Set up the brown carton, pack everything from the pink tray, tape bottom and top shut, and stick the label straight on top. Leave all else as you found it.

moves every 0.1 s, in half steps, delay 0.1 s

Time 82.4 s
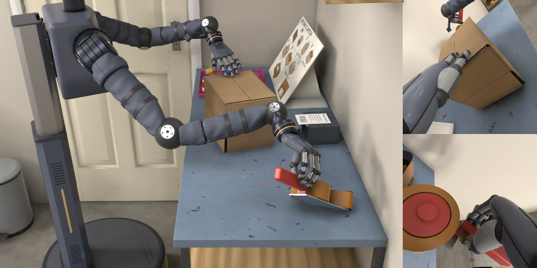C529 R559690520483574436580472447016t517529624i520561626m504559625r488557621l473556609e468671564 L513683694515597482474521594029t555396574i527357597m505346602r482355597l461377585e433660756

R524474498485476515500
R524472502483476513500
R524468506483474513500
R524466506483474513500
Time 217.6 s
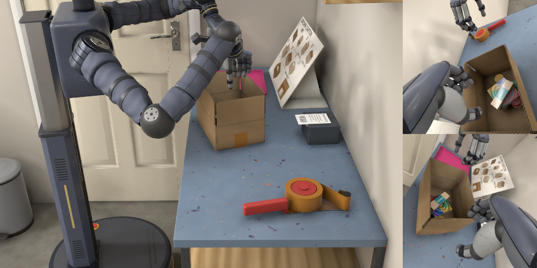C529 R518649608503600508529491595060t515509625i521584625m504584625r488585621l473587609e462649540 L509649672505600493446509584047t515484624i521422625m504422625r488422622l472419609e460630762

L500500500
hold
R497498501
B500500501
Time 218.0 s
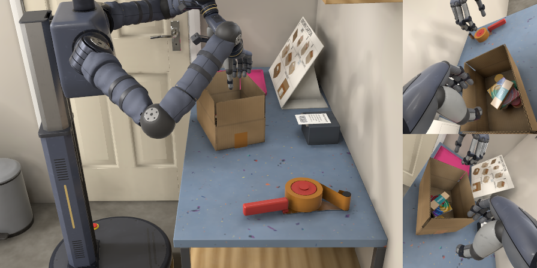C529 R518649608503600508529491595060t515509625i521584625m504584625r488585621l473587609e462649540 L509649672505600493446508584047t515484624i521422625m504422625r488422622l472419609e460630762

B496500511
B490500528
R499498504 L497498503 B485499546
B482499556
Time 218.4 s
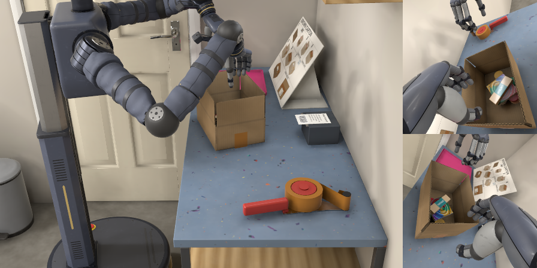C529 R518649613502600509524491597060t515509625i521584625m504584625r488585621l473587609e464649542 L506650677505600493442508581047t515484624i521422625m504422625r488422622l472419609e454630764

L494498508 B482499556
R499500502 B485499545
R502502497 B490500529
L505502491
